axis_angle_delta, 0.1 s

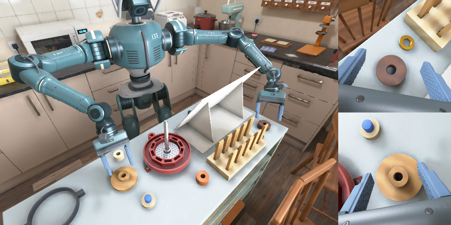R 563 -264 83, 54 5 -84, 9 -100 0, 69. L 588 441 70, 52 -44 -73, -64 -77 0, 87. Base. Camera 967 -249 617, -71 32 -63, 42 91 -2

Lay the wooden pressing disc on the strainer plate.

right position: 0.0 0.0 -1.4; gripper: 5.1
left position: 0.0 0.0 0.0; rotation: 0.53 0.11 -0.84 0.1
base: 0.0 0.0 0.0
